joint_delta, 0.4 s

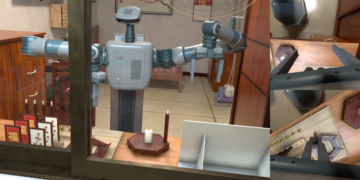R joints 107 42 -96 119 -76 90 -56, 510 -186 196, -1 -1 -100, 74 67 -1, 17. L joints 132 65 -105 115 -64 103 -129, 463 378 322, 0 0 -100, 0 100 0, 128. Torso joints 641. Base. Camera 1818 -69 655, -96 6 -28, 5 100 4

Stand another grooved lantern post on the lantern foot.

R515306476419521437981483 L500501500500500500500500 B500500500
